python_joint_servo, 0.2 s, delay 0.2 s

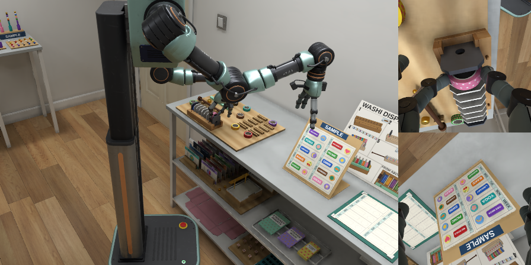R joints 41 -16 73 -14 -114 -85, 595 -114 306, 0 0 -100, 0 100 0, 126, tips 0 -75 146, 12 74 147, -12 74 147. L joints -11 -4 102 -16 -104 20, 303 263 86, -23 20 -95, -91 -39 14, 57, tips 0 27 151, 12 -71 147, -12 -24 150. Torso joints 905. Base. Camera 115 -1217 943, 6 84 -55, 100 -5 4
right.servo_j([0.710, -0.284, 1.271, -0.236, -1.990, -1.480])
right.gripper.move(0.126)
right.move_thumb(0.000, -0.075, 0.146)
right.move_index(0.012, 0.074, 0.147)
right.move_middle(-0.012, 0.074, 0.147)
left.servo_j([-0.196, -0.076, 1.785, -0.285, -1.811, 0.343])
left.gripper.move(0.057)
left.move_thumb(0.000, 0.027, 0.151)
left.move_index(0.012, -0.071, 0.147)
left.move_middle(-0.012, -0.024, 0.150)
torso.move(0.905)
base.move(0.000, 0.000, 0.000)

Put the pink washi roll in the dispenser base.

right.servo_j([0.711, -0.284, 1.269, -0.235, -1.990, -1.480])
left.servo_j([-0.184, -0.075, 1.702, -0.285, -1.745, 0.367])
left.gripper.move(0.042)
left.move_thumb(0.000, 0.022, 0.150)
left.move_middle(-0.011, -0.016, 0.149)
